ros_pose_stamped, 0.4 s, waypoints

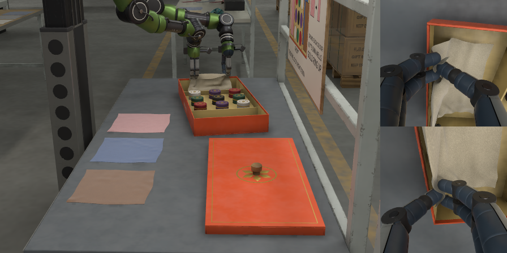R 397 221 890, 0 1 -100, 24 -97 -1, 0, tips 0 -9 145, 12 1 147, -12 1 146. L 551 259 890, 0 0 -100, 24 -97 0, 0, tips 0 0 143, 12 -12 145, -12 -11 145. Base. Camera 672 -2089 1480, -12 93 -34, 99 12 -2
right_pose: {position: {x: 0.3975, y: 0.2210, z: 0.8901}, orientation: {x: -0.993, y: -0.120, z: 0.002, w: 0.003}}
right_gripper: {position: 0.0000}
right_thumb: {thumb_x: 0.0000, thumb_y: -0.0094, thumb_z: 0.1454}
right_index: {index_x: 0.0115, index_y: 0.0014, index_z: 0.1466}
right_middle: {middle_x: -0.0115, middle_y: 0.0014, middle_z: 0.1461}
left_pose: {position: {x: 0.5511, y: 0.2590, z: 0.8903}, orientation: {x: -0.993, y: -0.118, z: -0.001, w: 0.001}}
left_gripper: {position: 0.0000}
left_thumb: {thumb_x: 0.0000, thumb_y: -0.0002, thumb_z: 0.1427}
left_index: {index_x: 0.0115, index_y: -0.0120, index_z: 0.1452}
left_middle: {middle_x: -0.0115, middle_y: -0.0109, middle_z: 0.1447}
base: {forward: 0.0000, left: 0.0000, turn_left: 0.000}

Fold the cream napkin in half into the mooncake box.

right_pose: {position: {x: 0.3968, y: 0.2224, z: 0.8890}, orientation: {x: -0.993, y: -0.120, z: -0.003, w: 0.001}}
right_thumb: {thumb_x: 0.0000, thumb_y: 0.0168, thumb_z: 0.1305}
right_index: {index_x: 0.0115, index_y: -0.0191, index_z: 0.1353}
right_middle: {middle_x: -0.0115, middle_y: -0.0172, middle_z: 0.1360}
left_pose: {position: {x: 0.5504, y: 0.2601, z: 0.8888}, orientation: {x: -0.993, y: -0.118, z: -0.002, w: 0.002}}
left_thumb: {thumb_x: 0.0000, thumb_y: -0.0191, thumb_z: 0.1303}
left_index: {index_x: 0.0115, index_y: 0.0049, index_z: 0.1381}
left_middle: {middle_x: -0.0115, middle_y: 0.0038, middle_z: 0.1377}
base: {forward: -0.0001, left: -0.0007, turn_left: 0.000}
